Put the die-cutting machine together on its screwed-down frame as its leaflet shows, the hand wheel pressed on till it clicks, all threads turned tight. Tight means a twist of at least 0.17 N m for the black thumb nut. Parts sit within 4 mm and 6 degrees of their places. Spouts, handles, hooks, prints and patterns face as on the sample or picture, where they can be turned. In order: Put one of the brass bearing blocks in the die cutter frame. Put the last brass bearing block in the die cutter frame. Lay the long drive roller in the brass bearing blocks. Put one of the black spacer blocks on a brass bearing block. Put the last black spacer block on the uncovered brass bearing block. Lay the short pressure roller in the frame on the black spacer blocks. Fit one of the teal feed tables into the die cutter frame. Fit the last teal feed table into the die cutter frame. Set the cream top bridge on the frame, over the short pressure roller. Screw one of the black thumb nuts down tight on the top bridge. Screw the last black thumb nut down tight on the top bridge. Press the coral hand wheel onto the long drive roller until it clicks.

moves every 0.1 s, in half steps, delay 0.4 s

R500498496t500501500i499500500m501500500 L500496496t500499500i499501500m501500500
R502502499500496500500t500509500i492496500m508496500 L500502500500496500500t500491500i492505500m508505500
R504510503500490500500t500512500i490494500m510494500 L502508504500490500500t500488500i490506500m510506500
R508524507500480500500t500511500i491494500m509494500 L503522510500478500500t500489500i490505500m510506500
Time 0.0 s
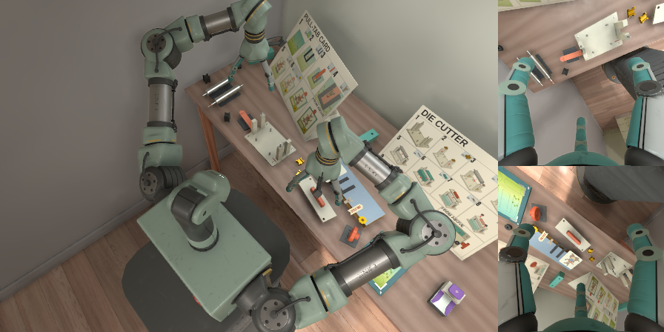C561 R545705350500600500432500573142t500418647i571541647m429541647e591665300 L500694447500600500568500427142t500582647i571459647m429459647e435649423

R511538512500468500500t500508499i491495499m509495499 L503536514500466500500t500492500i491505500m509505500
R515548515500460500500t500506500i491495500m509495500 L505546518500458500500t500494500i490505500m510506500
R515556515500456500500t500505500i491495500m509495500 L505552518500454500500t500495500i490506500m510506500
R515558515500454500500t500506500i490494500m510494500 L505554518502452499500t500495500i491506500m510505500
R515558515502452499500t500507500i490494500m510494500 L503556519500450500500t500493500i490506500m510506500
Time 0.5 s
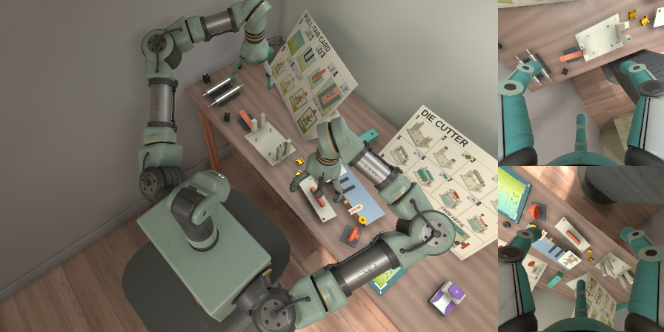C561 R546708351500600500427500568123t500431647i560535647m440535647e591667300 L501697449500600500573500432123t500570647i560465647m440465647e435651424

R513558516502452499500t500508500i490494500m510494500 L505554518502452499500t500492500i490506500m510506500
R513560516502452499500t500508500i490494500m510494500 L503554519500452500500t500492500i490506500m510506500
R513560516500454500500t500508500i490494500m510494500 L505554518500452500500t500492500i490506500m510506500
R514560513500454500500t500508500i490494500m510494500 L505556518500450500500t500491500i489506500m510506500
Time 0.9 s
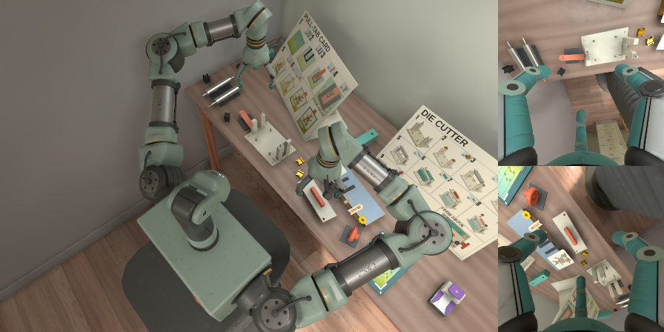C561 R548716353500600499414500551104t500437647i551529647m449529647e592670300 L501705452500600499587500450104t500563647i550471647m450471647e436655426

R514560513500454500500t500508500i489494500m511494500 L505556518500450500500t500491500i489506500m511506500
R514560513501452502500t500511500i494497500m506497500 L505556518502450499500t500489500i489506500m511506500
R515560515501452502500t500512500i495497500m505497500 L502554517502452499500t500488500i489506500m511506500
R515558515500452500500t500512500i497498500m503498500 L503554519502452499500t500488500i489506500m511506500
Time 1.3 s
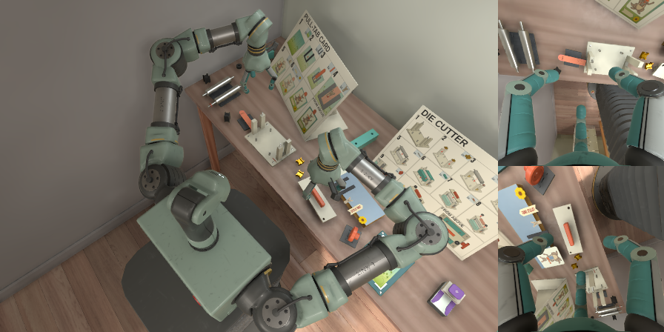C561 R551726356500600500403500526079t500447647i539522647m461522647e593675301 L502714455500600500597500476079t500554647i539478647m462478647e437661428

R515558515502454499500t500501499i497498499m503498499 L503554519500452500500t500487500i489507500m511507500
R513558516502454499500t500504499i492495498m508495498 L505556518500452500500t500487499i495503499m505503499
R513554516502458499500t500505500i499499500m501499500 L505552518500454500500t500487499i494503499m506503499
R512548514500462500500t500504500 L505548518500456500500t500487500m504502500
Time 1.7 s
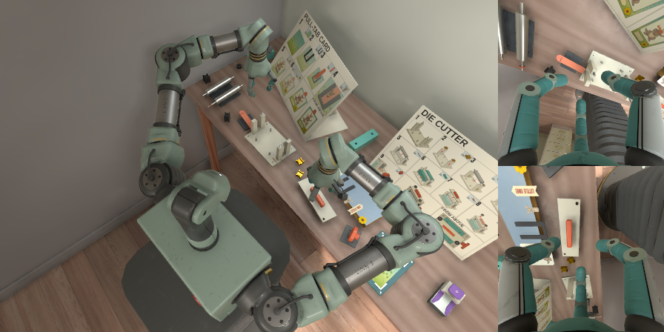C561 R553736359500600499400500499057t500459647i530517647m470517647e593680301 L503724459500600500600500504052t500541647i526485647m474485647e438667430

R510538510500468500500t500504501i503502501 L503538514500462500500t500499500i496502499m504502499
R508526507500476500500t500502500 L504530511500470500500t500497498i491505496m509505496
R506518503502484499500 L501524506502480499500t500499500i500501500m501501500
R504508503502490499500 L502522504502488499500t500493498i497502498m504503498
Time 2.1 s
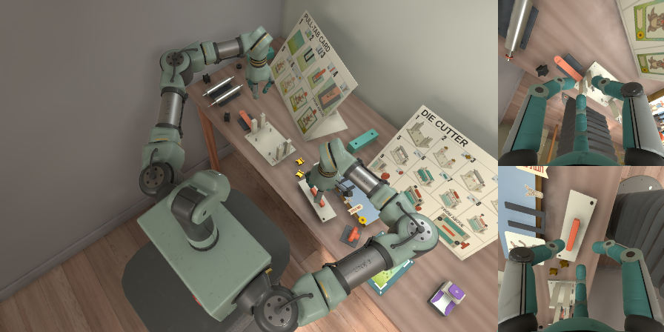C561 R555746362500600500404500473044t500465646i524514646m476514646e593684303 L504733462500600500595500531027t500525646i517490647m483490647e440673431

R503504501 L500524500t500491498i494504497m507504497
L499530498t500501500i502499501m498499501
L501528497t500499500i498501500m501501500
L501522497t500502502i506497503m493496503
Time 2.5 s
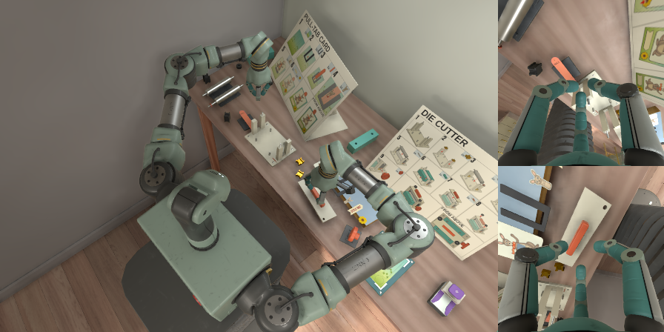C561 R557752364500600500409500458045t500469646i527515647m474515647e592687304 L505740465500600500587500550014t500519646i511494645m489494645e442678432

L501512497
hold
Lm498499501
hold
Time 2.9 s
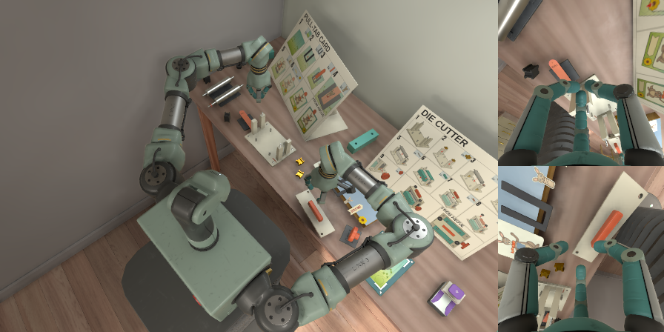C561 R557753365500600500410500456045t500469646i527515647m474515647e592687304 L505745466501600500586500551010t500516645i510494644m491495645e442680432

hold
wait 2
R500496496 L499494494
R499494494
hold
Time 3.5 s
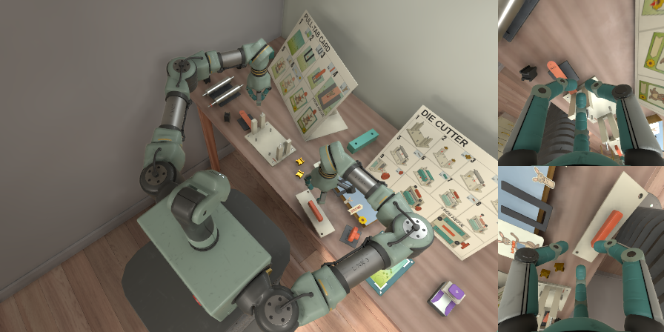C561 R557753365500600500410500456045t500469646i527515647m474515647e592687304 L505747466501600500586500551016t500516646i514493646m486492647e442681432

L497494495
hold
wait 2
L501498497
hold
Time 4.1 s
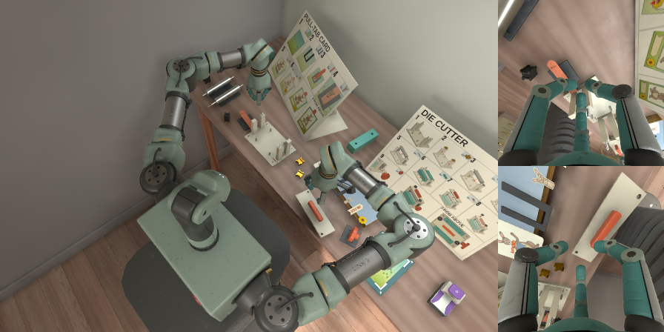C561 R557753364500600500410500456045t500469646i527515647m474515647e593687304 L505746465501600500586500551016t500516646i514493646m486492647e442681432

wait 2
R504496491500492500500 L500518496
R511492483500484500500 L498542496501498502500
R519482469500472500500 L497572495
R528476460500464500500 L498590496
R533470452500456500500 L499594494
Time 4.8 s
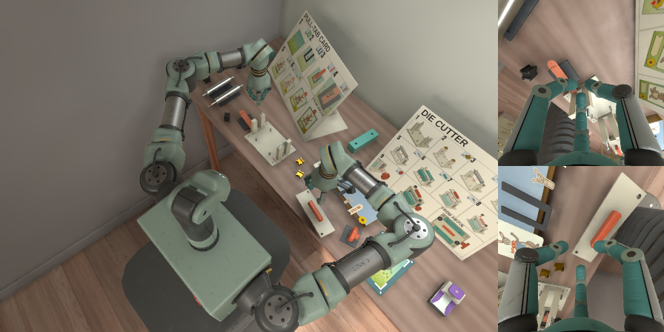C561 R557753364500600500410500456045t500469646i527515647m474515647e593687304 L505746465501600500586500551016t500516646i514493646m486492647e442681432

R535466451500452500500 L497586495
R535464451500450500500 L497566495
R533462452500450500500 L498546496
R532464450500452500500 L498530496
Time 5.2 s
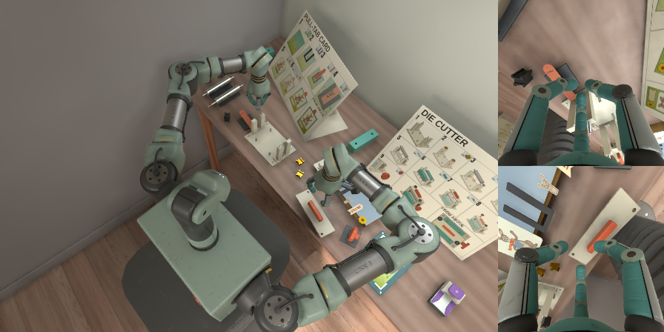C561 R560751361500600500416500445045t500469646i527515647m474515647e594684300 L504756465500600500586500552016t500516646i514493646m486492647e442686432

R534464450500452500500 L498520496
R534464450500452500500 L492514493
R535464451498452501500 L488506491
R533464452498450501500 L483500486
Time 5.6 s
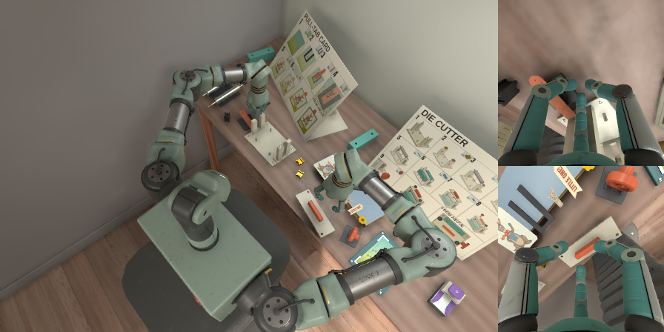C561 R566745353500600500435500424045t500469646i527515647m474515647e598679290 L504769465500600500586500552016t500516646i514493646m486492647e443693432

R533464452500450500500 L482498487
R532464450500450500500 L481498485
R534464450500452500500 L479498486i499498501m500498500
R531468453500456500500 L481496485
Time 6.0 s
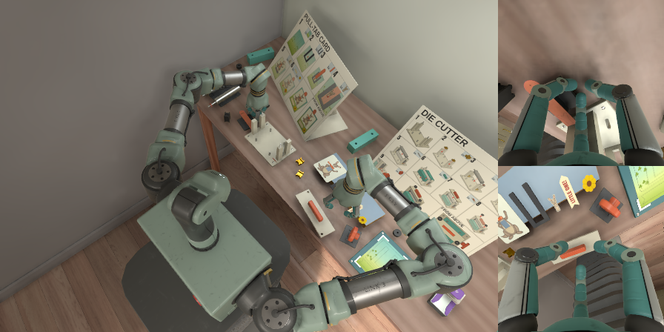C561 R572739344500600500461500408045t500469646i527515647m474515647e600672279 L503773464500600500586500552016t500516646i514493646m486492647e442695432

R528472460500462500500 L484496488i499497501m500497500
R521480468500470500500
R516486475500478500500 Li500497500m500497500
R511490483500484500500
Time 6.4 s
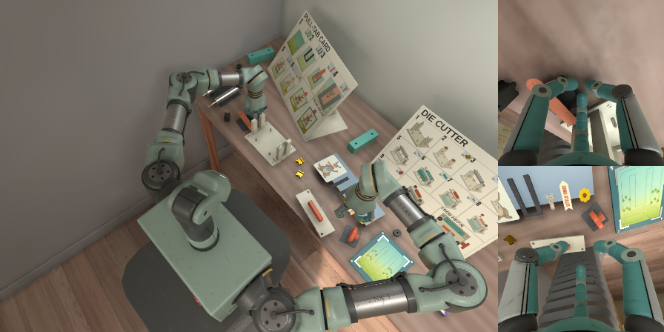C561 R577734338500600500485500401045t500469646i527515647m474515647e600669271 L501773463500600500586500551015t500516646i514494646m486494646e439695432

Li500497500
Lm501499501
R500498496500498500500 Li500498501
hold
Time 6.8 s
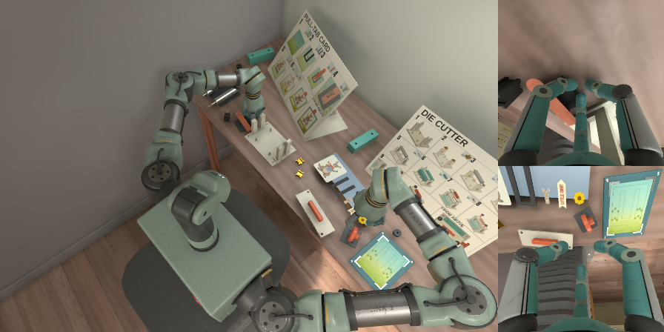C561 R582730332500600500505500400045t500469646i527515647m474515647e600666263 L499772462500600500586500552016t500516646i513492647m486492646e437695432

L499498498
R499498498 Lm500501499
Li501500500
hold
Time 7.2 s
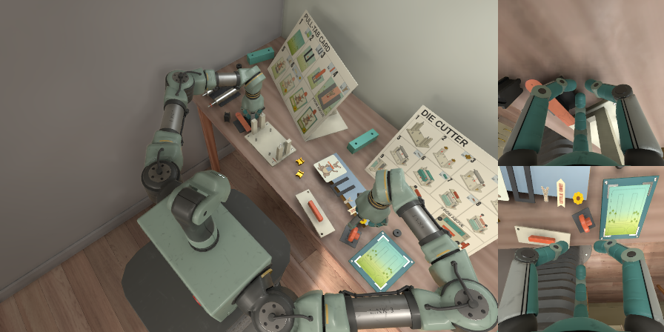C561 R582730331500600500509500400045t500469646i527515647m474515647e600666263 L499772462500600500586500552017t500516646i514491647m486491647e437695432

Li501501500
R497498499
hold
hold
R499498498
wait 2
L498482496t500509500i507496499m492496500
L498466496
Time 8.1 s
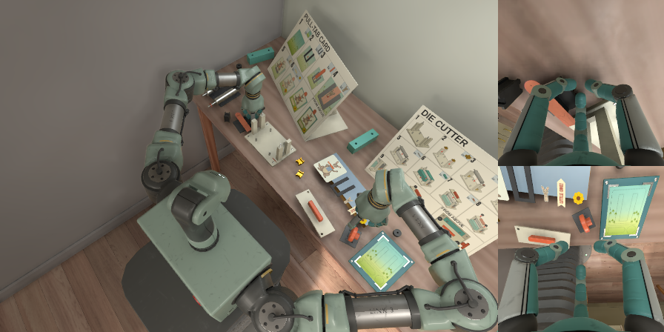C561 R582730331500600500509500400045t500469646i527515647m474515647e600666263 L499773462500600500586500552016t500516646i514491647m487492646e437695432

L499442498
L499428498i503498500
L500430500
L501444502500498500500
L507460517500490500500
L516470533500480500500
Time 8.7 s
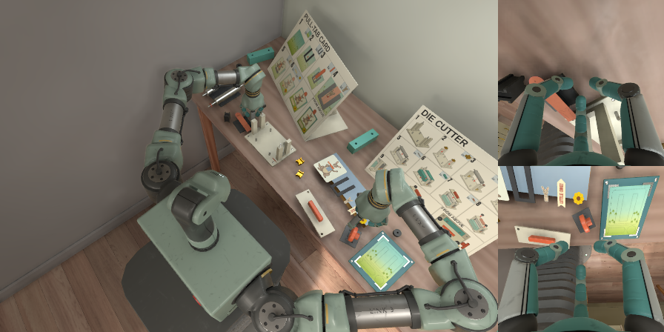C561 R582730331500600500509500400045t500469646i527515647m474515647e600666263 L499767462500600500586500552032t500524646i521488646m479488646e436691432

L538472541500468500500
L561468537500458500500
L583466518501452502500
L594466497501450502500
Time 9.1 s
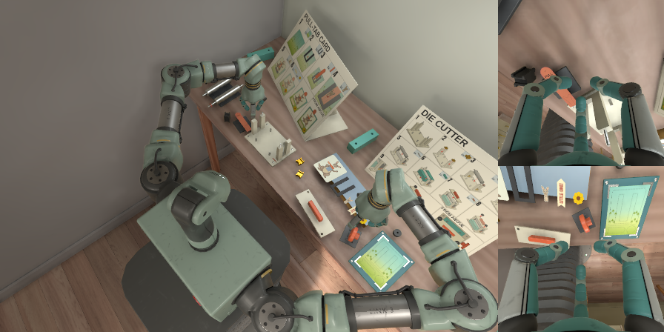C561 R582730331500600500509500400045t500469646i527515647m474515647e600666263 L499759462500600500585500553033t500525646i521487646m479488646e436688432

L595470473501448502500
L592472459502448499500
L587476446502448499500
L583480439502450499500
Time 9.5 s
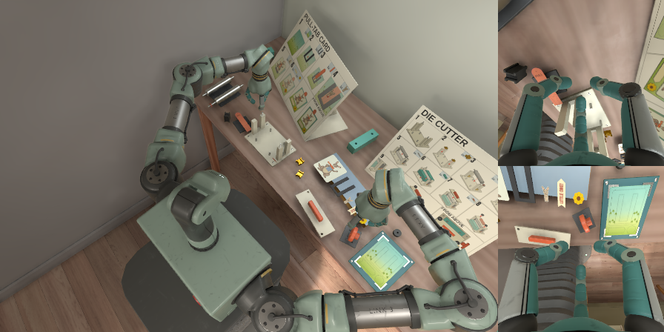C561 R582730331500600500509500400045t500469646i527515647m474515647e600666263 L507755469500600500572500569033t500525646i521487646m479488646e448687432

L579484432500450500500
L576486427500450500500
L571490422500450500500
L568492420500450500500
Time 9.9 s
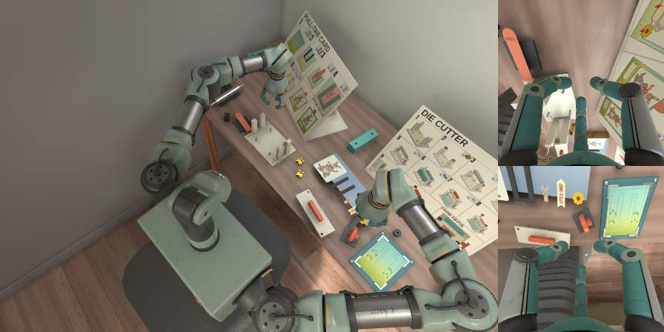C561 R582730331500600500509500400045t500469646i527515647m474515647e600666263 L523750464499600500549500587033t500525646i521487646m479488646e461685429

L563494415500448500500
L559496413500448500500
L555498408500448500500
L552500408502450499500
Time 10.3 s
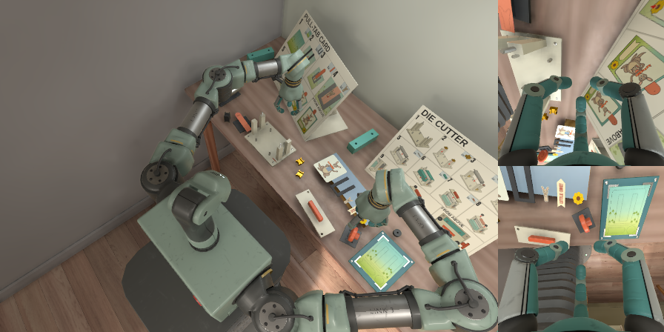C561 R582730331500600500509500400045t500469646i527515647m474515647e600666263 L536748453499600500522500598033t500525646i521487646m479488646e471685426

L546504404502450499500
L540508403499450498500
L532512400499448498500
L522514399499448498500
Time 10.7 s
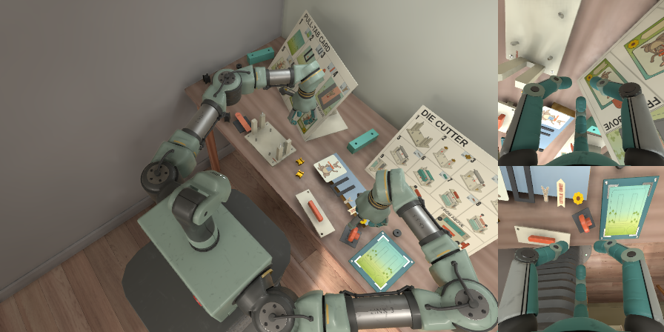C561 R582730331500600500509500400045t500469646i527515647m474515647e600666263 L547748439499600500493500600033t500525646i521487646m479488646e478685423

L510518397500448500500
L498520396500448500500
L484520399500450500500
L472520403500450500500
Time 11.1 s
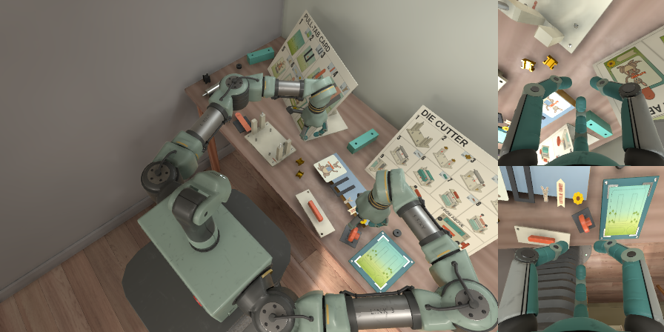C561 R582730331500600500509500400045t500469646i527515647m474515647e600666263 L554749423499600500465500594033t500525646i521487646m479488646e484688420

L466514416500456500500
L464510431500462500500
L469504448499472498500
L477504462498480501500
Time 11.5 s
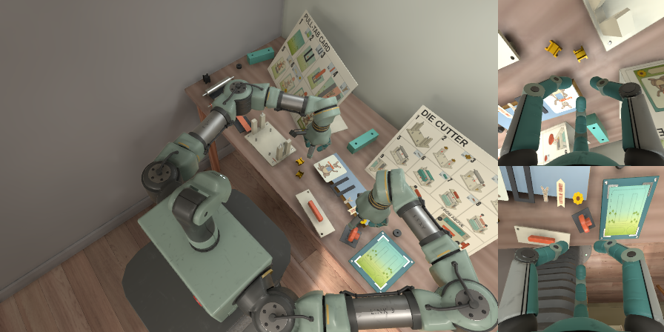C561 R582730331500600500509500400045t500469646i527515647m474515647e600666263 L555753406499600501439499579033t500525646i521487646m479488646e486692418

L485502476498486501500
L491500487
L493498492500496500500
hold
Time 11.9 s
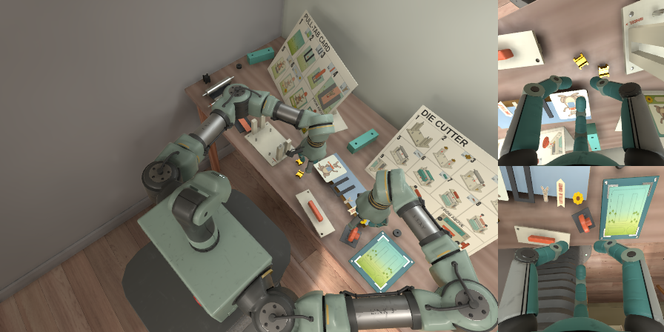C561 R582730331500600500509500400045t500469646i527515647m474515647e600666263 L550755394500600501423499564033t500525646i521487646m479488646e485697419

hold
hold
hold
hold
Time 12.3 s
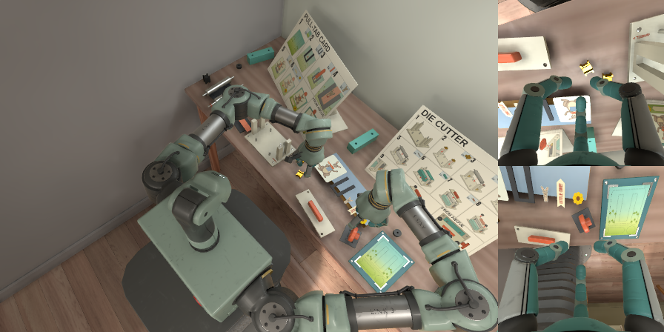C561 R582730331500600500509500400045t500469646i527515647m474515647e600666263 L549756391499600500419499559033t500525646i521487646m479488646e485698419

L496498502
hold
L496498502
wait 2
Lt500513500i495504501m506503501
hold
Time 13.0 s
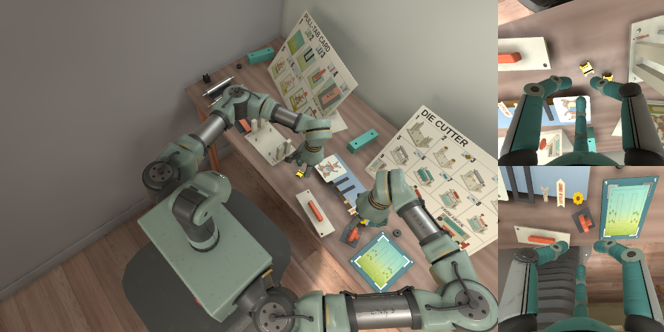C561 R582730331500600500509500400045t500469646i527515647m474515647e600666263 L549756391499600500419499559033t500525646i521487646m479488646e484698419

Lt500512500i494504501m506503501
Li493504500m506504500
Li493504499m506504499
Lt500501500
hold
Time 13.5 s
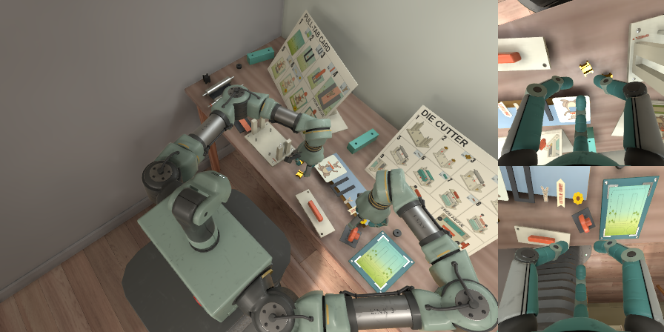C561 R582730331500600500509500400045t500469646i527515647m474515647e600666263 L548756391499600500419499559035t500534647i518490647m482489647e484698419

hold
hold
L496512500
L495530498499500498500
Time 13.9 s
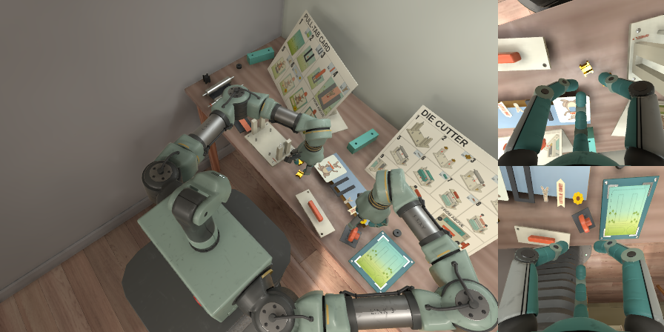C561 R582730331500600500509500400045t500469646i527515647m474515647e600666263 L548756391499600500419499559028t500539647i511494647m488493647e484698419

L495552498
L496564500
L496564500
L497554499
L497542499
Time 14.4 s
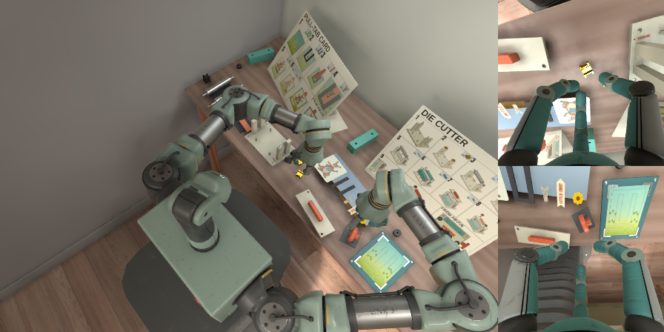C561 R582730331500600500509500400045t500469646i527515647m474515647e600666263 L548758391499600500419499559026t500539647i510494646m489494646e484699419

L497530499
L497520499
L497512499
hold
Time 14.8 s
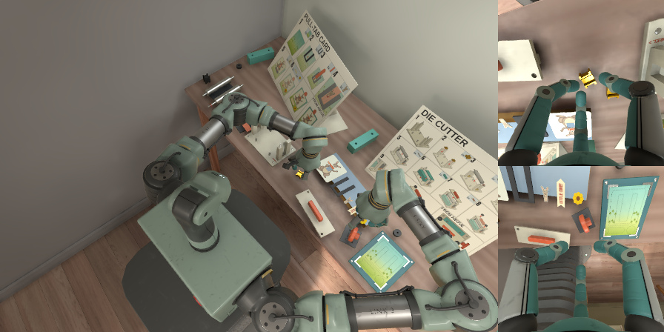C561 R582730331500600500509500400045t500469646i527515647m474515647e600666263 L548768391500600500419500558026t500539647i510494646m489494646e483706418

hold
hold
Lt500490500i494503499m506504499
Lt500487500i490505498m509505499
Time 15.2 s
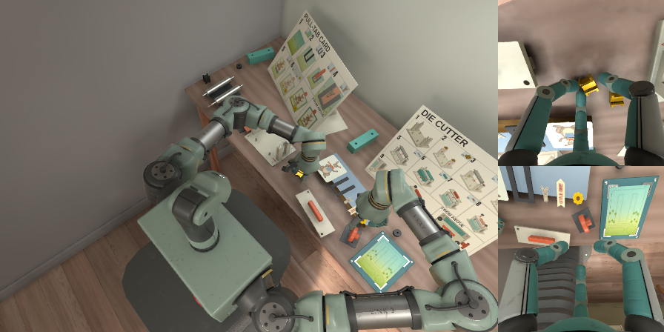C561 R582730331500600500509500400045t500469646i527515647m474515647e600666263 L548773391500600500419500559026t500539647i510494646m489494646e483709418

Lt500487500i492504498
Lt500485499i497501499
Lt500482497i499501498m502501498
Lt500480495i499501498
Lt500481493i497504496m501503497
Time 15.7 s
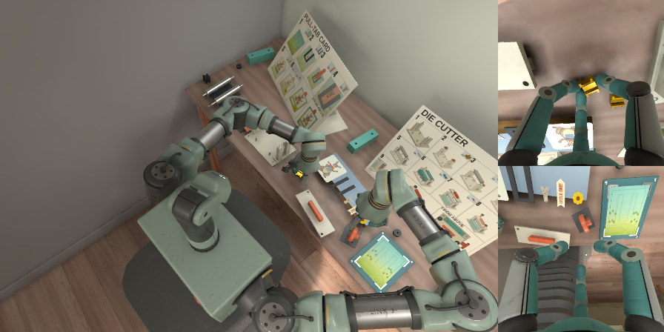C561 R582730331500600500509500400045t500469646i527515647m474515647e600666263 L548773391500600500419500559016t500532647i507496646m493496646e483710418

Lt500483491i495509494m502508495
Lt500488492i494514492m502513494
Lt500493493i492519491m503518492
Lt500494493i493519492m506519492
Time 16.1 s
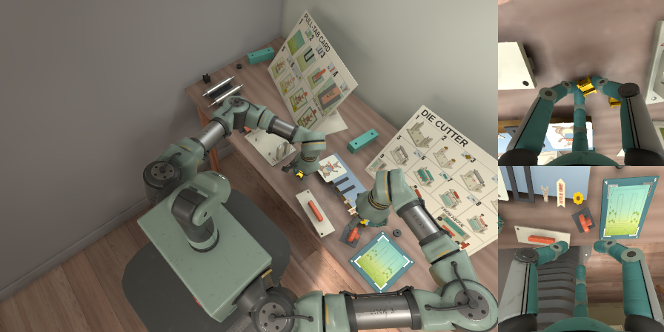C561 R582730331500600500509500400045t500469646i527515647m474515647e600666263 L548773391500600500419500558015t500525648i507493647m494492647e483709418

Lt500492493i495518494m506519492
hold
hold
L497482499
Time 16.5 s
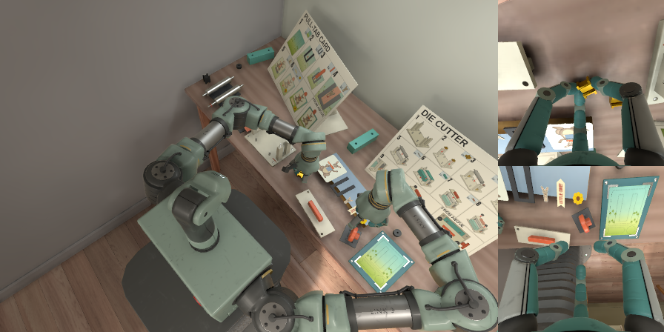C561 R582730331500600500509500400045t500469646i527515647m474515647e600666263 L548773391500600500419500559013t500529646i505496644m492497645e483710418

L497466499
L497436499
L496412502
L491390509500504500500
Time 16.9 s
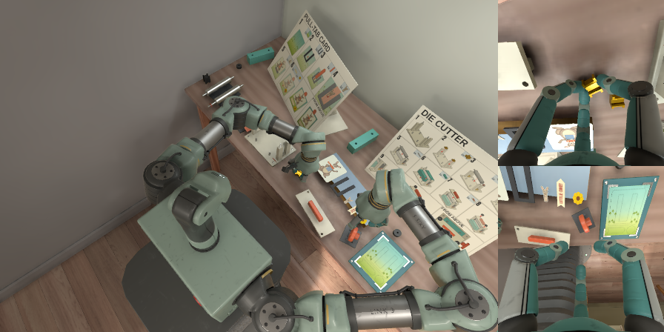C561 R582730331500600500509500400045t500469646i527515647m474515647e600666263 L548773391500600500419500559016t500535645i505502644m492503644e483710418

L483380519500508500500
L467380539500512500500
L450388559500512500500
L434404579500514500500
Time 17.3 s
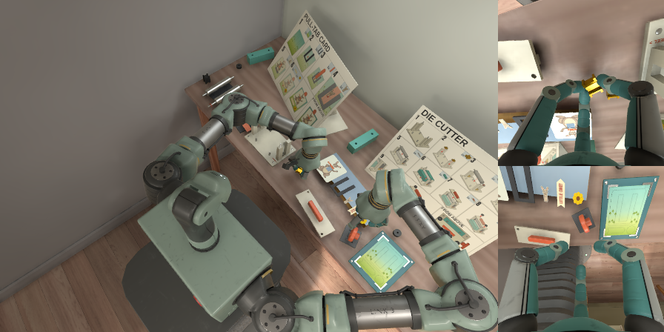C561 R582730331500600500509500400045t500469646i527515647m474515647e600666263 L548765391500600500419500559017t500535645i505502644m492503644e483705419

L424420590500514500500
L417436598500514500500
L415448603500514500500
L413462607500514500500
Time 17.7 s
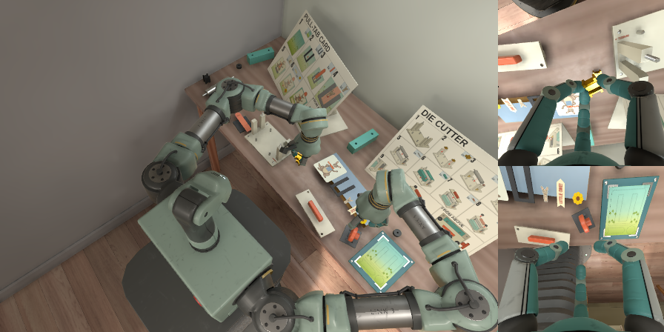C561 R582730331500600500509500400045t500469646i527515647m474515647e600666263 L544746396500600500422500563017t500535645i505502644m492503644e479691423

L411472608500514500500
L409486609500514500500
L411498608501514502500
L419514597501512502500
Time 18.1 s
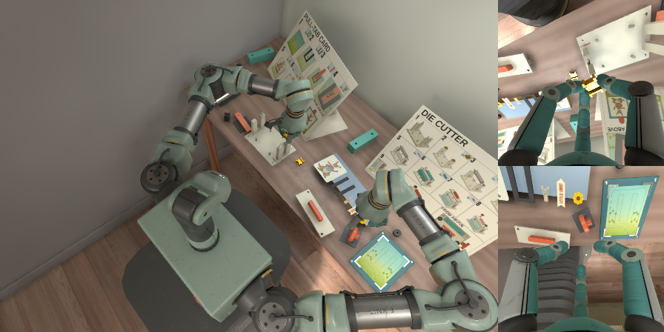C561 R582730331500600500509500400045t500469646i527515647m474515647e600666263 L531735412501600500427500569017t500535645i505502644m492503644e463683429

L431526583501512502500
L452534558
L470534537500506500500
L485528515502504499500
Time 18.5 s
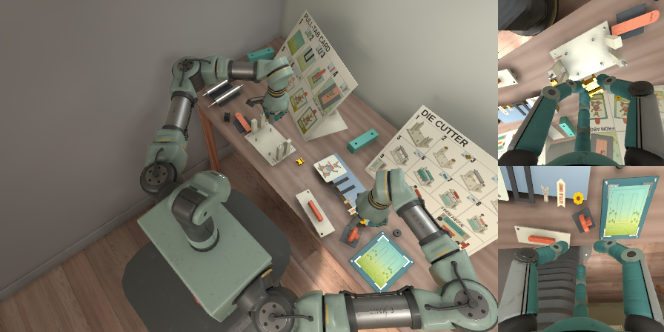C561 R582730331500600500509500400045t500469646i527515647m474515647e600666263 L517732430501600499433501574017t500535645i505502644m492503644e446680432

L492518507
L497508499
hold
hold
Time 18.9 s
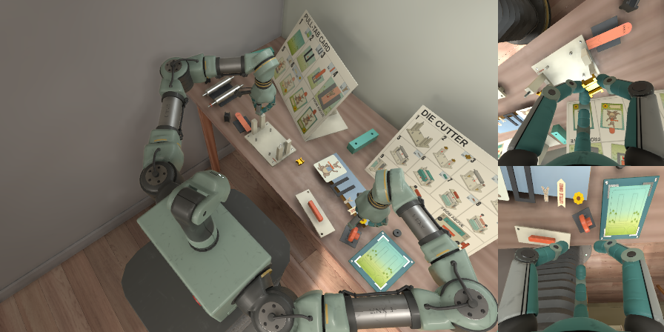C561 R582730331500600500509500400045t500469646i527515647m474515647e600666263 L508737442500600499437501578017t500535645i505502644m492503644e438682432

hold
hold
hold
L500496496
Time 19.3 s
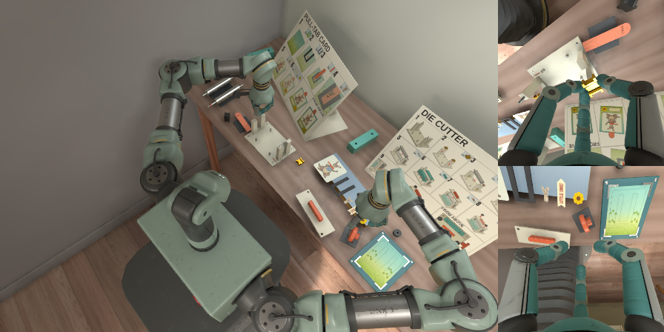C561 R582730331500600500509500400045t500469646i527515647m474515647e600666263 L507740443501600500438500579017t500535645i505502644m492503644e436683432

hold
hold
L500496496
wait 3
L500510496499504503500
L499524494500508504500
L498546492501508506500
L499560494
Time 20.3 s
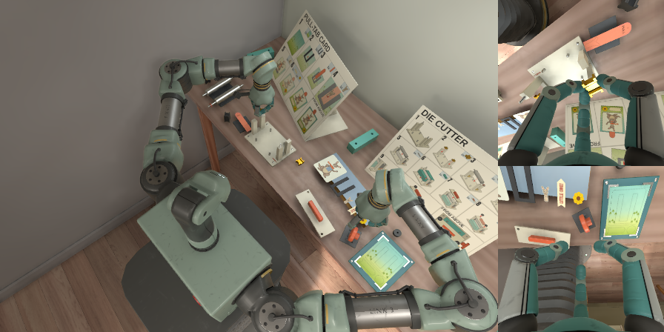C561 R582730331500600500509500400045t500469646i527515647m474515647e600666263 L507740442500600500438500579017t500535645i505502644m492503644e437683432

L497568495
L499570498
L499570498
L499570498
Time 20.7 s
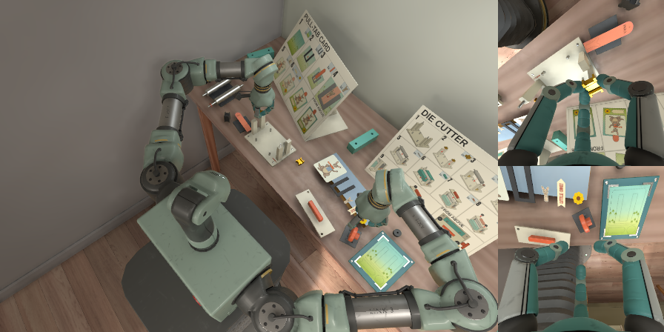C561 R582730331500600500509500400045t500469646i527515647m474515647e600666263 L507743442499600500441499581017t500535645i505502644m492503644e438685432

L498564496
L499556498
L499544498
L499532498
